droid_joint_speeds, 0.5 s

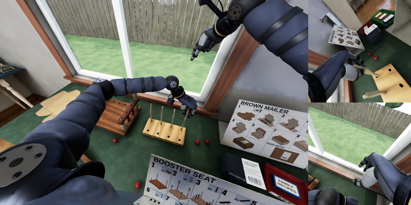R joints 104 11 -75 69 76 -71 61, 646 73 491, -1 38 -92, 99 11 3, 25, tips 15 19 124, 15 74 125, 6 43 74, -10 40 66, -22 39 60. L joints 76 31 -83 88 99 -53 -35, 542 16 196, 1 -6 -100, -11 99 -6, 1, tips 16 -38 124, 29 -54 124, 8 -56 125, -10 -41 58, -21 -41 53. Torso joints 727. Base. Head 24 46. Camera 124 34 680, 64 29 -71, 41 -91 0

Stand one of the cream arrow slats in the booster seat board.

[0.00, 0.00, 0.00, -0.01, 0.00, 0.00, 0.00, 0.74, 0.000, 0.000, 0.000, 0.000, 0.000, 0.000, 0.000, 0.000, 0.000, 0.000, 0.000, 0.000, 0.000, 0.000, 0.000, 0.38, 0.18, 0.05, 0.49, -0.15, -0.11, 0.87, 1.00, 0.000, 0.002, 0.003, -0.002, 0.004, -0.002, 0.000, 0.000, 0.000, 0.000, -0.002, -0.002, -0.001, -0.003, -0.004, 0.000, 0.000, 0.000, 0.000, 0.00, 0.00]
